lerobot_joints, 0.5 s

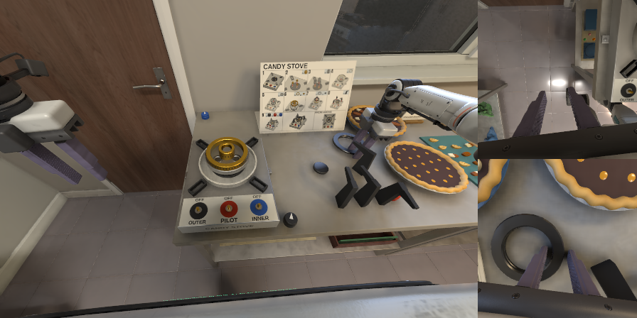R joints 85 45 -102 37 -80 78 -90, 568 -515 15, 0 -1 -100, -99 16 0, 40. L joints 113 70 -96 117 104 -100 -125, 377 320 198, 0 0 -100, 12 -99 0, 44. Torso joints 388. Base. Camera 148 -5 494, 65 -5 -76, -7 -100 0
{"right_j1.pos": 85.4, "right_j2.pos": 45.5, "right_j3.pos": -101.6, "right_j4.pos": 37.2, "right_j5.pos": -80.3, "right_j6.pos": 78.4, "right_j7.pos": -89.5, "right_grip.pos": 32, "left_j1.pos": 113.0, "left_j2.pos": 70.0, "left_j3.pos": -96.2, "left_j4.pos": 117.2, "left_j5.pos": 104.1, "left_j6.pos": -100.2, "left_j7.pos": -125.0, "left_grip.pos": 34, "t1.pos": 388.0, "forward.pos": 0.0, "left.pos": 0.0, "turn_left.pos": 0.0}

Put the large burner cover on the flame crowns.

{"right_j1.pos": 85.4, "right_j2.pos": 45.5, "right_j3.pos": -101.6, "right_j4.pos": 37.2, "right_j5.pos": -80.3, "right_j6.pos": 78.4, "right_j7.pos": -89.5, "right_grip.pos": 0, "left_j1.pos": 113.0, "left_j2.pos": 70.0, "left_j3.pos": -96.2, "left_j4.pos": 117.2, "left_j5.pos": 104.1, "left_j6.pos": -100.2, "left_j7.pos": -125.0, "left_grip.pos": 34, "t1.pos": 388.0, "forward.pos": 0.0, "left.pos": 0.0, "turn_left.pos": 0.0}
